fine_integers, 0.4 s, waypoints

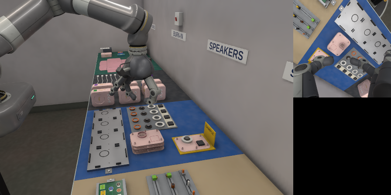R 551 2 996, 0 0 -100, -58 81 0, 44, tips 0 -35 158, 30 124 157, 0 32 160, -30 124 157. Base. Camera 419 -644 1307, 22 89 -41, 97 -25 -2
55133,171,99610,-9606,29901,-21,4386,0,-3482,15766,3034,12436,15731,0,3234,16024,-3034,12436,15731,0,0,0

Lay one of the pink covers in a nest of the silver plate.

55518,548,87438,-9607,29899,-23,4430,0,-3434,15798,3034,12485,15723,0,3253,15962,-3034,12485,15723,-2,0,1
